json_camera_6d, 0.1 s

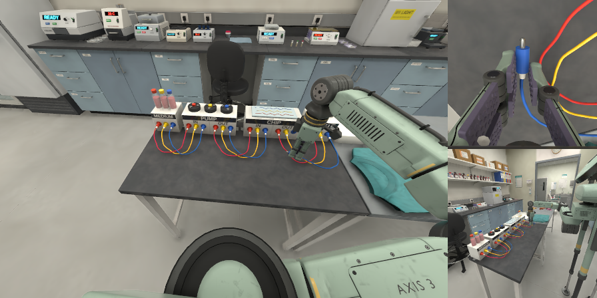R 276 14 569, 0 68 73, 51 -63 59, 12. Base. Head 5 47. Camera 510, 0 -68 -73
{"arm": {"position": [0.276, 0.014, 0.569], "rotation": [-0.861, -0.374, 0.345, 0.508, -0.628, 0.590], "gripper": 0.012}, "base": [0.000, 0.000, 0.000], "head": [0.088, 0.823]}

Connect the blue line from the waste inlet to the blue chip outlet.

{"arm": {"position": [0.284, 0.001, 0.582], "rotation": [-0.760, -0.478, 0.441, 0.650, -0.553, 0.521], "gripper": 0.000}, "base": [0.000, 0.000, 0.000], "head": [0.087, 0.823]}
